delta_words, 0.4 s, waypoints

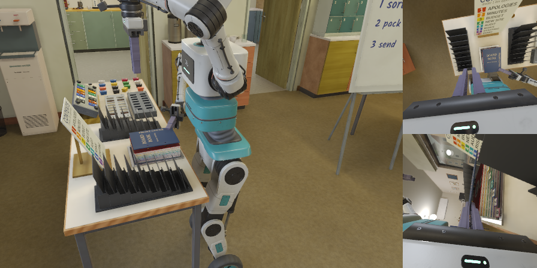R -147 655 1217, -16 2 -99, -1 100 3, 3. L -214 273 939, 0 100 -1, -35 0 94, 14. Base. Camera 1540, 1 49 87, 100 -3 0

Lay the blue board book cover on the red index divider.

R down 7 tipaway 0 close 3 L right 0 tipaway 0 B500500500
